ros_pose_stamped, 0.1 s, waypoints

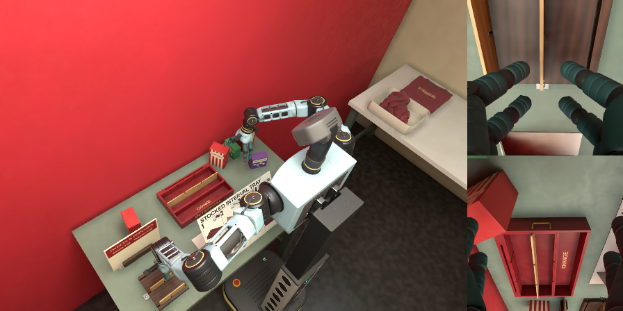R 487 -95 197, 0 22 -98, -100 0 0, 112, tips 19 -66 131, 19 66 131, -19 66 131, -19 -66 131. L 226 520 111, -1 -1 -100, 100 0 -1, 26, tips 19 21 131, 19 -21 131, -19 -21 131, -19 21 131. Base. Camera -266 738 1548, 43 -45 -78, -64 -76 9
right_pose: {position: {x: 0.4867, y: -0.0947, z: 0.1972}, orientation: {x: -0.703, y: 0.703, z: 0.078, w: 0.075}}
right_gripper: {position: 0.1117}
right_thumb: {thumb_x: 0.0186, thumb_y: -0.0659, thumb_z: 0.1312}
right_index: {index_x: 0.0186, index_y: 0.0657, index_z: 0.1312}
right_middle: {middle_x: -0.0186, middle_y: 0.0657, middle_z: 0.1312}
right_ring: {ring_x: -0.0186, ring_y: -0.0657, ring_z: 0.1312}
left_pose: {position: {x: 0.2256, y: 0.5203, z: 0.1107}, orientation: {x: 0.706, y: 0.708, z: -0.004, w: 0.000}}
left_gripper: {position: 0.0257}
left_thumb: {thumb_x: 0.0186, thumb_y: 0.0210, thumb_z: 0.1314}
left_index: {index_x: 0.0186, index_y: -0.0210, index_z: 0.1306}
left_middle: {middle_x: -0.0186, middle_y: -0.0211, middle_z: 0.1314}
left_ring: {ring_x: -0.0186, ring_y: 0.0213, ring_z: 0.1305}
base: {forward: 0.0000, left: 0.0000, turn_left: 0.000}

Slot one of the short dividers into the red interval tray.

right_pose: {position: {x: 0.4870, y: -0.0948, z: 0.1971}, orientation: {x: -0.702, y: 0.704, z: 0.078, w: 0.077}}
left_pose: {position: {x: 0.2207, y: 0.5265, z: 0.1056}, orientation: {x: 0.706, y: 0.708, z: -0.003, w: -0.002}}
left_gripper: {position: 0.0270}
base: {forward: 0.0005, left: -0.0006, turn_left: 0.000}
